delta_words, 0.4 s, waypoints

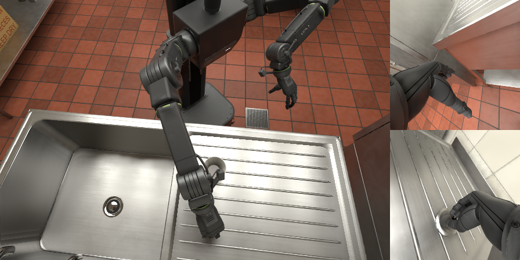R 49 669 19, 0 100 0, 46 0 -89, 12, tips 13 27 104, 18 50 105, 3 53 105, -10 48 102, -24 49 92. L 353 727 493, 0 100 0, -63 0 78, 81, tips 13 10 103, 18 -89 104, 3 -90 105, -11 -90 102, -24 -88 86. Camera 976, 0 90 43, 100 1 0

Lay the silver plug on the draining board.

R down 1 tipaway 0 open 7t500497500i500504500m500504500r500503500l500503500 L right 0 tipaway 0
